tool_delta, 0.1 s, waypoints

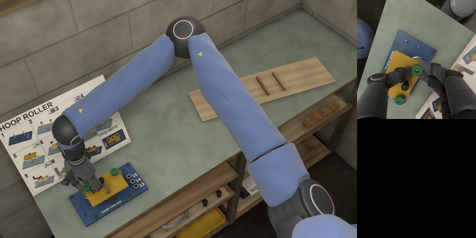R -344 1325 743, 0 100 1, -86 0 51, 19, tips 0 -22 176, 15 19 177, -15 18 178. Base. Camera 1407, -1 79 62, 100 2 0

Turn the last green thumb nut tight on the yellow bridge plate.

R500499501500500507486t500508497i500493497m500490496 B500500500
